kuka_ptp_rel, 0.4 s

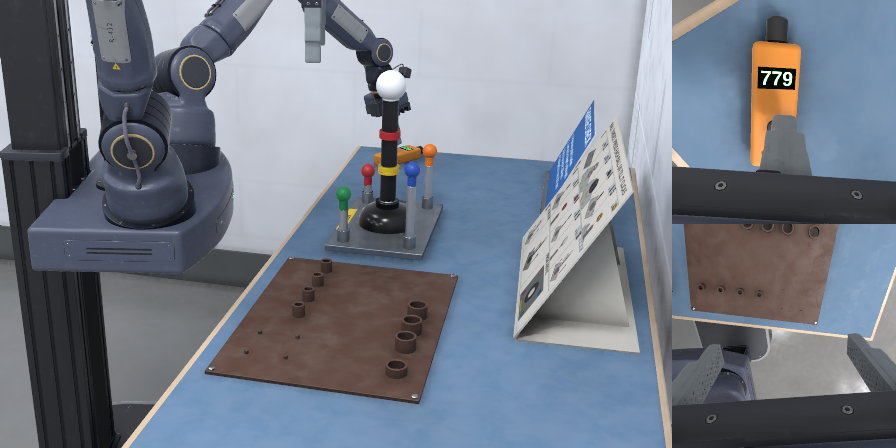R joints -6 2 -11 70 -20 106 -11, 366 -375 1229, 0 0 -100, 0 -100 0, 110. L joints 37 43 -3 75 -7 37 5, 510 540 819, 25 2 -97, 66 -73 16, 0. Torso joints 500. Base. Camera 439 -1669 1482, -3 93 -37, 100 4 1

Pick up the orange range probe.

L: PTP_REL {A1 -4.35, A2 6.08, A3 -4.40, A4 -14.01, A5 -2.79, A6 17.57, A7 4.57}
L: GRIP(40.0)
